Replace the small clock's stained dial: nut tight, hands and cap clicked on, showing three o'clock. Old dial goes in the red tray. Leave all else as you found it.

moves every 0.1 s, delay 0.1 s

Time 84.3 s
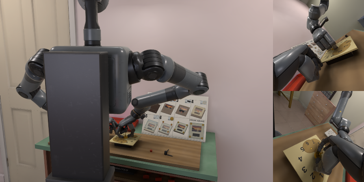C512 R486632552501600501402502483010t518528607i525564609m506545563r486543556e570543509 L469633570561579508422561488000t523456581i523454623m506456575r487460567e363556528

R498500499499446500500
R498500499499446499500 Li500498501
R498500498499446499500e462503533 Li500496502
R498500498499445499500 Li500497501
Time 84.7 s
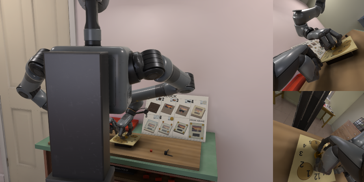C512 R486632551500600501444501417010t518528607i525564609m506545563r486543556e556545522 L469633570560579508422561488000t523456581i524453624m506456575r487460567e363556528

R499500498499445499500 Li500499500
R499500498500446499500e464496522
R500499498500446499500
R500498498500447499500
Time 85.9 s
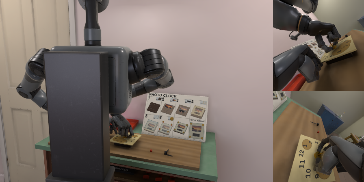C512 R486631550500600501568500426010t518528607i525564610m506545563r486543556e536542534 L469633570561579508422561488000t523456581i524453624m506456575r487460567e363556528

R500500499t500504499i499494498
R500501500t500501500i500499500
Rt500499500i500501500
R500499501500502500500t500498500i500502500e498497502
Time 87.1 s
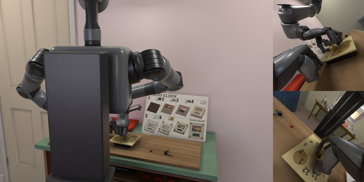C512 R485632551501600500462501408019t517522608i526571609m506543573r487541564e551545526 L469633570561579508422561488000t523456581i523453624m506456575r487460567e363556528

R501500501500553501500e536498472
R501500501501553500500
R502500502501553500500
R502501501501553501500
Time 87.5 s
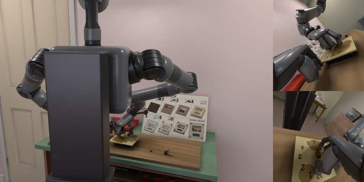C512 R486632552502600500407502464019t517521608i526571609m506543574r487540566e566544513 L469633570561579508422561488000t523456581i523453624m506456575r487460567e363556528

R502501500501549501500e524503465
R501500499501545501500m500500501e518516460
R500499499502543501500
R499499499502542501500
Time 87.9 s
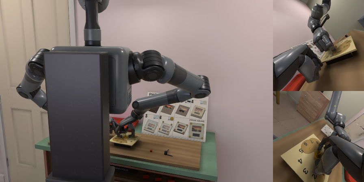C512 R487632552502600499406502533019t517521608i526571609m506543575r487540566e575550497 L469633570561579508422561488000t523456581i523453624m506456575r487460567e363556528

R500500499501543500500
R501500499501547500500
R502500499502552500500
R502500498502554499500
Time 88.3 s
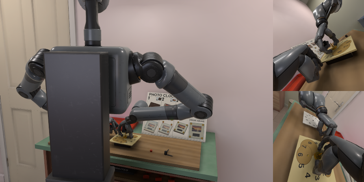C512 R487632552501600498449502586019t517521608i526571609m506543575r487540566e568570475 L469633570561579508422561488000t523456581i523453624m506456575r487460567e363556528

R501499498502555499500
R500499498502554499500
R500500498501554499500e439533487
R500500497500554499500
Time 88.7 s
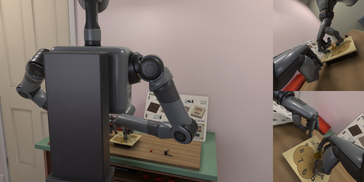C512 R488633551500600499528501596019t517521608i526571609m506543575r487540566e545587463 L469633570561579508422561488000t523456581i523453624m506456575r487460567e363556528

R499499497500552499500
R498499497500542498500e452511510
R497498498500530498500
R499498500500516499500e484502509
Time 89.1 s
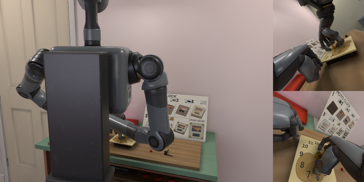C512 R488633549501600499580500560019t517521608i526571609m506543575r487540566e524593465 L469633570561579508422561488000t523456581i523453624m506456575r487460567e363556528

R500499500
R500500499500501500500
hold
hold
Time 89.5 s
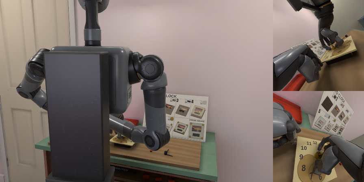C512 R488633549501600499583500556019t517521608i526571609m506543575r487540566e522593466 L469633570561579508422561488000t523456581i523453624m506456575r487460567e363556528

hold
hold
Rt500505500i499495500
hold
Ri499495500
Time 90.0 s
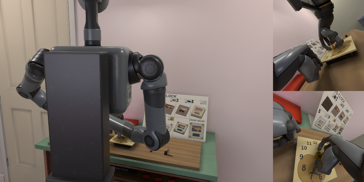C512 R488633549501600499583500556016t517524608i526569609m506543575r487540566e522593466 L469633570561579508422561488000t523456581i523453624m506456575r487460567e363556528

Ri499495500
Rt500497500i499495500
Rt500498499i500499499
Rt501502499i500497498m500500499r500500499
R500500500t501506498i500495497m500500497r500500497
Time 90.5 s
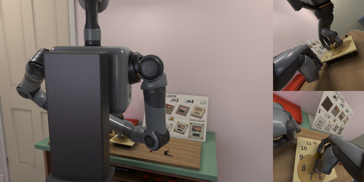C512 R488633549501600499583500556013t517524607i525564609m506543575r487540566e522593466 L469633570561579508422561488000t523456581i523453624m506456575r487460567e363556528

R500500500500494500500
R501500501500483500500t500505499i499494498m500500497r500500497 L498500501
R501500502500470500500t500505499m500500497r500500497 L498500502
R501500502500457500500t500506498i499493497m500500497e552487496
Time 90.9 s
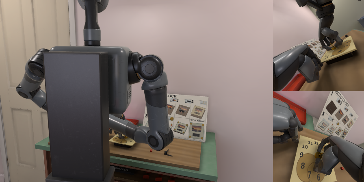C512 R488633550501600499566500575010t517527607i525563609m506544571r487540562e530592464 L469633570561579508422561488000t523456581i523453624m506456575r487460567e363555528

R501500502500449500500i499492497m500500497r500500497
R501501503500446500500t501507497i499491496m500500497 L501500500
R501501503499446500500m500500497r500501497e560466513
R500501502499446500500m500500497
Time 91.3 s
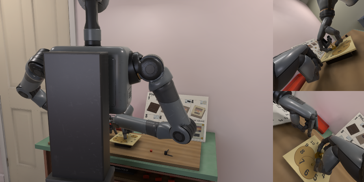C512 R488632551502600500494501600010t516527607i525563609m506544567r487541559e556581467 L469633570561579508422561488000t523456581i523453624m506456575r487460567e363555528

R499501502499446500500t502507498m500500497
R498501502499446501500m500501498r500501499e542448544
R498501502499448501500
R499501502499452500500
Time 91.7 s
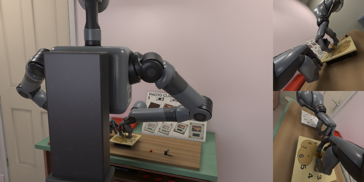C512 R487632552502600500424501565010t516527608i525563609m506544564r487542557e573560485 L469633570560579508422561488000t523456581i523453624m506456575r487460567e363555528

R500501502499455500500
R500501501499458500500
R500501501499460500500e488471543
R499501500499457499500
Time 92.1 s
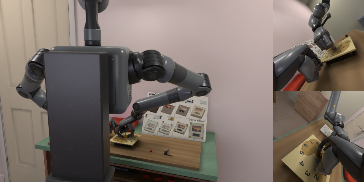C512 R486632552502600501400501506010t517527608i525563609m506545564r487542557e573542506 L469633570561579508422561488000t523456581i523453624m506456575r487460567e363555528

R498501499499451500500
R498500499499447500500
R497500499499446500500
R497500498499446500500
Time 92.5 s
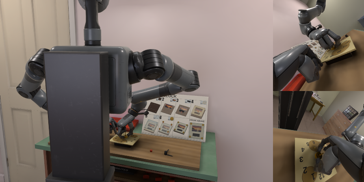C512 R486632552501600501424501435010t517527608i525563609m506545564r487542557e561543519 L469633570560579508422561488000t523456581i523453624m506456575r487460567e363555528

R498500497499446499500e462502530
R498500497499446499500
R499500497499446499500
R499499498500446499500e466495519
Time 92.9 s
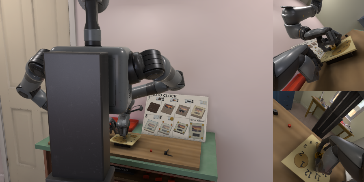C512 R485632551500600500493500400010t517527608i525563609m506545564r487542557e546544530 L469633570561579508422561488000t523456581i523453624m506456575r487460567e363555528

R500498498500446499500
R501498498500451499500
R501497499500461499500
R500497500500474499500
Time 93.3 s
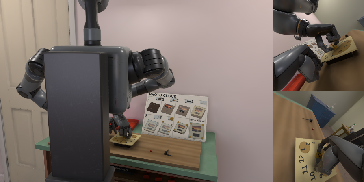C512 R486631550499600500560500420010t517527608i525563609m506545564r487542557e536541534 L469633570561579508422561488000t523456581i523453624m506456575r487460567e363555528

R500498499500488499500e495494504
hold
hold
hold
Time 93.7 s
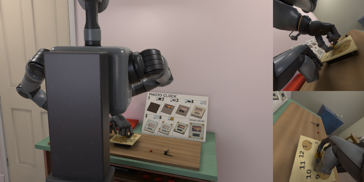C512 R486631550500600500568500427010t517527608i525563609m506545564r487542557e535540535 L469633570561579508422561488000t523456581i523453624m506456575r487460567e363555528

R500500500t501506498i499493497m500500499
R500501500t501502499i500497499
R499500501t500499500i500501500m500500501
R499499501501502500500m500500501
R499499501501512500500t500498500i500502500
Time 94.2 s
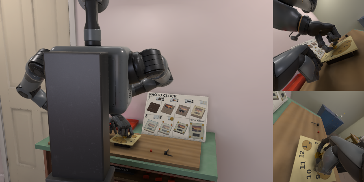C512 R485631550500600500568500426011t517527608i526565610m506545564r487542557e535540535 L469633570561579508422561488000t523456581i523453624m506456575r487460567e363555528

R499499501500523500500t500497500i500502499
R500500501500537500500t500494500i500505499m500500501r500500501
R500500501500548500500t501496500i501506499m500499505r500499505e520506490
R500501501500553501500m500499507r500498506
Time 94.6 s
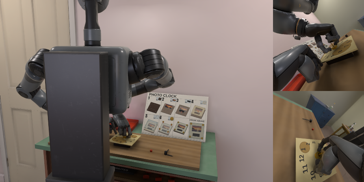C512 R485631551501600501531501405018t517522608i526569609m506544565r487542558e541542532 L469633570561579508422561488000t523456581i523453624m506456575r487460567e363555528

R500501502500553501500i500501500m500499507r500498506
R500500501500553501500t500501500m500500505r500499505e534501480
R500500501500553501500i500499500
R501500502500553501500m500501502
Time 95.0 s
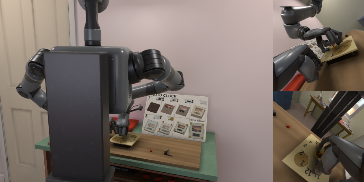C512 R485631552501600501453501412019t517521608i526571609m506543573r487540565e555544524 L469633570561579508422561488000t523456581i523453624m506456575r487460567e363555528

R502501501501553501500e536495470
R502501501501554500500m500500501
R502501501501553500500
R501500500501548501500e524503466
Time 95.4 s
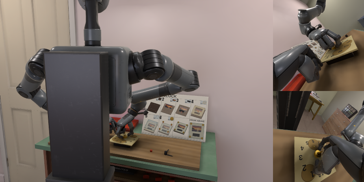C512 R486632553503600500404502474019t517522608i526571609m506544575r487540566e569541512 L469633570561579508422561488000t523456581i523453624m506456575r487460567e363555528

R501499499501544502500e519516461
R500500499501542501500
R500500498501541501500
R501500499502541500500
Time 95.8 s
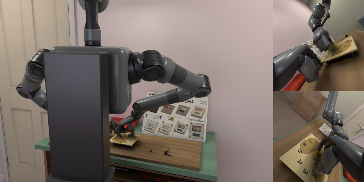C512 R487632553502600499408502539019t517522608i526571609m506544575r487540566e575551495 L469633570561579508422561488000t523456581i523453624m506456575r487460567e363555528

R501500499502545500500
R501500499502551500500
R501500498502554500500
R501499498501554499500
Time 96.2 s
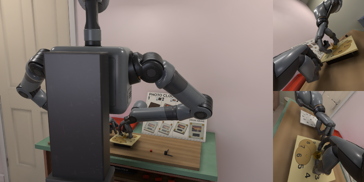C512 R487632552501600499455501589019t517522608i526571609m506544575r487540566e565573473 L469633570561579508422561488000t523456581i523453624m506456575r487460567e363555528

R501499498501554499500
R501500498501554499500e442536485
R499500497501554499500
R498499498501553498500e436523502
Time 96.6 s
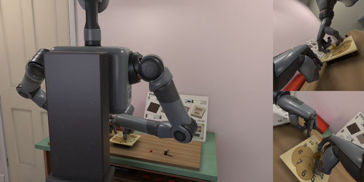C512 R488633551500600499534501594019t517522608i526571609m506544575r487540566e541589465 L469633570561579508422561488000t523456581i523453624m506456575r487460567e363555528

R498499497500545499500
R498498498500533499500e463507510
R499499499500519499500
R499499500500507499500
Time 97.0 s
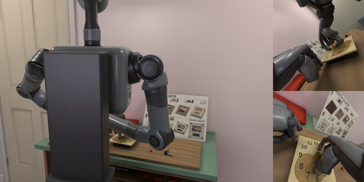C512 R488632550500600500581500559019t517522608i526571609m506544575r487540566e525593467 L469633570561579508422561488000t523456581i523453624m506456575r487460567e363555528

hold
hold
hold
hold
Rt500504500i499495500
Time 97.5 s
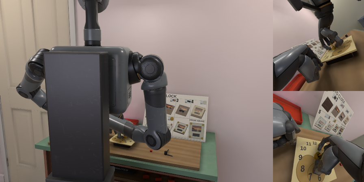C512 R487632550501600499582499557019t517522608i526571609m506544575r487540566e524593467 L469633570561579508422561488000t523456581i523453624m506456575r487460567e363555528

Rt500505500
Rt500503500i499495500
Rt500498500i499495500
Ri499495500
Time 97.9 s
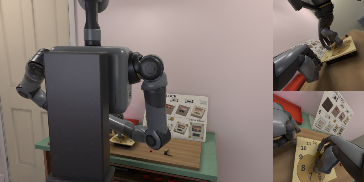C512 R487632550501600499582499557013t517524608i526565609m506544575r487540566e524593467 L469633570561579508422561488000t523456581i523453624m506456575r487460567e363555528

Ri499495500
Rt500502499i500499499
Rt501505498i500497497m500500498r500501499
Rt501508497i500495496m500500497r500500497
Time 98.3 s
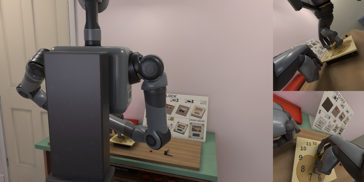C512 R487632550501600499582500557012t517524608i525562609m506544575r487540566e524593467 L469633570561579508422561488000t523456581i523453624m506456575r487460567e363555528

Rt501507498i500493497m500500497
R501499500500496500500t500507498i499491497m500500497r500500497
R501499501500486500500t501507498m500500497r500500497e520497500 L498500501
R501500502500473500500m500500497r500500497 L497500501
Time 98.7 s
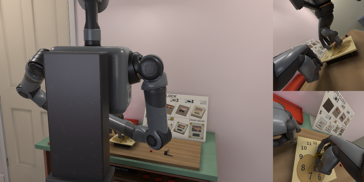C512 R487632550501600499577499564009t516527608i525562609m506544570r487540562e527592467 L468633570561579508422561488000t523456581i523453624m506456575r487460567e363555528

R502501502500459500500m500500497r500500497
R501501502499450500500e559479498
R501501503499447500500m500500497r500501498
R501501503500446500500e559465511
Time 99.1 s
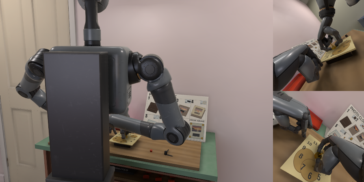C512 R488632551502600499518500598009t516527608i525562609m506544567r487540559e550584468 L468633570561579508422561488000t523456581i523453624m506456575r487460567e363555528

R500501503500446501500i499492496m500500497r500501498
R499501503499446501500
R498501502499446500500
R498501502499448500500m500501499r500501499
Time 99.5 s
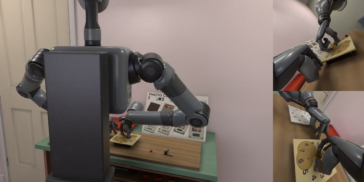C512 R487632552502600500440501580009t516527608i525562609m506544564r487541557e570566480 L468633570561579508422561488000t523456581i523453624m506456575r487460567e363555528

R498501502499453501500
R499501501499457501500 L499500500500500499500
R500501501499460500500
R500501501499461499500
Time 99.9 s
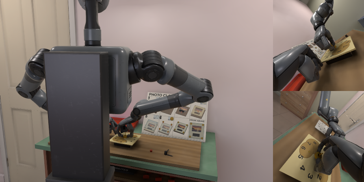C512 R486632552501600501404501526009t516527608i525562609m506545563r486542556e574545502 L468633570561579508422562488000t523456581i523453624m506456575r487460567e363555528

R499501501499461499500
R499500501499457500500
R498500500499451500500
R497500499499448500500
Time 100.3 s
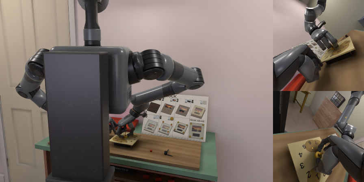C512 R486632552502600501407502463009t517527608i525562609m506545563r486542556e566540516 L468633570561579508422562488000t523456581i523453624m506456575r487460567e363555528

R497500498499447500500
R498500498499446500500e463504529
R498499498499445499500
R499499498499446499500
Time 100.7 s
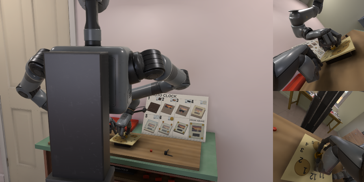C512 R485632551500600501462501407009t517527608i525562609m506545563r486542556e551542527 L468633570561579508422562488000t523456581i523453624m506456575r487460567e363555528

R499499498499446499500e464498520
R500499498500446499500
R500498498500446499500
R500497498500455499500e479492511
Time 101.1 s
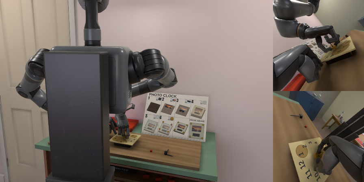C512 R485631551499600500541500409009t516528608i525562609m506545563r486542556e538541534 L468633570561579508422562488000t523456581i523453624m506456575r487460567e363555528

R500497499500467499500
R500498500500481499500
R500499499500492499500
hold
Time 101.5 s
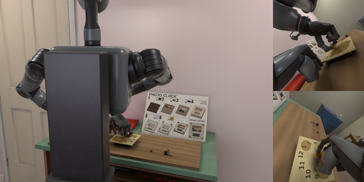C512 R485631550500600500568500427009t516528608i525562609m506545563r486542556e534538536 L468633570561579508422562488000t523456581i523453624m506456575r487460567e363555528

R500500500
hold
hold
R500498500
R500497500
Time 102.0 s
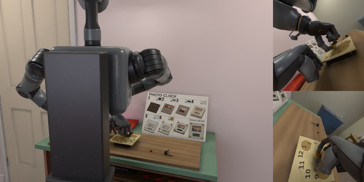C512 R485630550501600500568500427009t516528608i525562609m506545563r486542556e534538536 L468633570561579508422562488000t523456581i523453624m506456575r487460567e363555528

R501497500
R500497499
hold
R500499500
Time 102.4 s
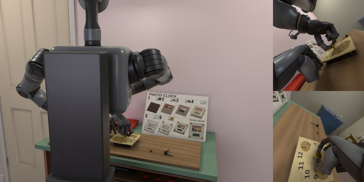C512 R485629550501600500568500427009t516528608i525562609m506545563r486542556e534538536 L468633570561579508422562488000t523456581i523453624m506456575r487460567e363555528

hold
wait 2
R500492500 L493495501
R500483499 L486491502499499500500
R502478500t503505498i499492497 L487491499497492501500
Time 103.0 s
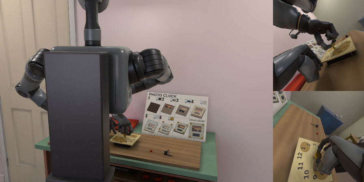C512 R485626550500600500568500427009t516528608i525562609m506545563r486542556e536536536 L465631571561579508422561487000t523456581i523453624m506456575r487460567e360553528

R506478500500503500500 L493493494494485501500
R510486500500514500500 L496495492493481502500
R514496501500526500500e519496493 L498496492493480502500
R519502501500534500500 L500496491492481502500
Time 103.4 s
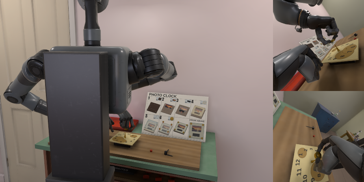C512 R489620551501600500551500414010t518527608i525562610m506545563r486542556e542533535 L463628568556581515427557462000t523456581i523453624m506456575r487460567e353563509

R524503502500539501500 L499495492492480502500
R528504502500543501500 L497495492492477503500
R530504502500546500500e537498475 L495496491492475503500
R532504502500548500500e537494472 L495496490491475503500
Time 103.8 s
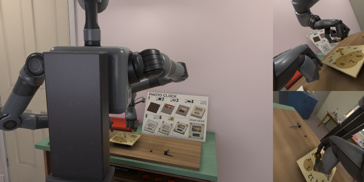C512 R501621552501600500490500401010t518527608i525562610m506545563r486542556e557533526 L462627564548585521442548434000t523456581i523453624m506456575r487460567e368584472

R532504502500550501500e538495466 L496496491491475503500
R531505502500549501500e536493463 L498495492492477503500e567506446
R531505503500549500500e532491462 L500495493494481502500e550499464
R531504503500550500500e529489460 L500496495495486501500e535497477
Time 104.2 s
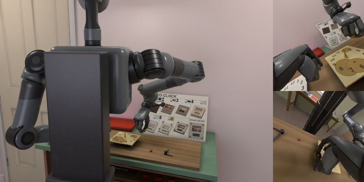C512 R515623553501600500424501435010t518527608i525562610m506545563r486542556e573530511 L460625560537590524467536413000t523456581i523453624m506456575r487460567e394587449

R531504503501549500500e526486460 L500497496496490501500e523497487
R531504502501549500500e521485461 L501498498498494501500e513498493
R531504502500549500500e517484463 L501499499
R529504502500547500500e513482468 L501500500500499500500
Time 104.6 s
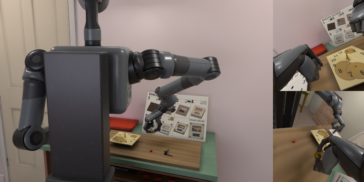C512 R529625554501600499400501505010t518527608i525562610m506545563r486542556e583523494 L459624559533591524475533409000t523456581i523453624m506456575r487460567e401586446

R524504502501541500500 L500500500
R521504502501536500500
R518503502501531500500
R513502502501524500500
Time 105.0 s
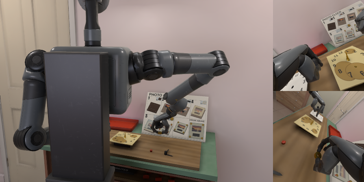C512 R539627555501600499418502558010t518527608i525562610m506545563r486542556e586517486 L459624559533591524476533409000t523456581i523453624m506456575r487460567e401587445

R507501501501519500500
R504502500500517500500
R505502500500516500500
R508502500501516500500
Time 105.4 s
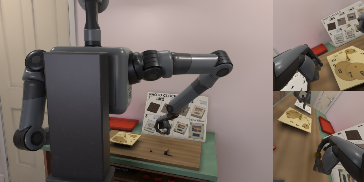C512 R542628556501600499436502577010t518527608i525562610m506545563r486542556e587520479 L459624559533591524476533409000t523456581i523453624m506456575r487460567e401587445

R512506501501516500500
R515511502501515500500
R512517502500510500500t501504497
R506523501
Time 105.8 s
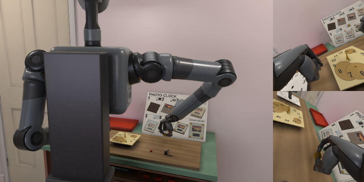C512 R547632556501600499453501588010t518527608i525562610m506545563r486542556e587529472 L460624559533591524476533409000t523456581i523453624m506456575r487460567e401587445

R503520501
R501515500
R500511500
R499509500
